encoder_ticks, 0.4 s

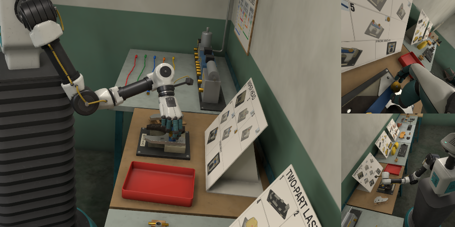R joints 19 9 88 -30 -107 84, 438 -397 79, 0 0 -100, -10 -99 0, 37, tips 15 21 124, 23 73 126, 6 73 126, -10 40 66, -21 39 60. Torso joints 435. Base. Camera -193 -1529 764, 43 80 -42, 89 -44 9
2266,2152,3046,1707,836,3002,37,15,21,124,23,73,126,6,73,126,-10,40,66,-21,39,60,435,0,0,2048

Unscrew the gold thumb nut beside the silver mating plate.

2318,2149,2971,1712,766,3131,20,15,30,124,24,62,125,6,63,125,-10,39,66,-21,39,59,435,0,0,2048
